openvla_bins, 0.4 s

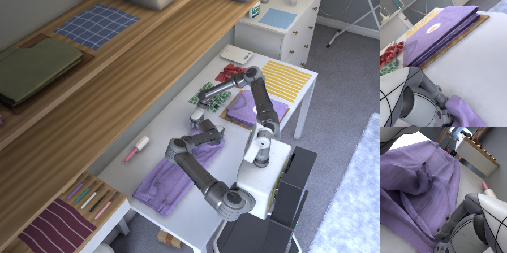R 51 8 2220, 4 69 72, -68 55 -49, 0, tips 16 35 133, 25 51 134, 5 50 134, -12 51 132. L 183 87 2138, 4 69 72, -59 60 -54, 0, tips 17 -44 135, 25 -57 136, 9 -57 136, -11 -52 131. Base. Camera 1685, -7 -66 -75

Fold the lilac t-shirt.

127 122 121 129 129 127 0 128 128 128 128 128 128 128 127 128 128 128 128 128 122 122 130 129 127 0 128 128 128 128 128 128 128 128 128 128 128 128 128 128 128
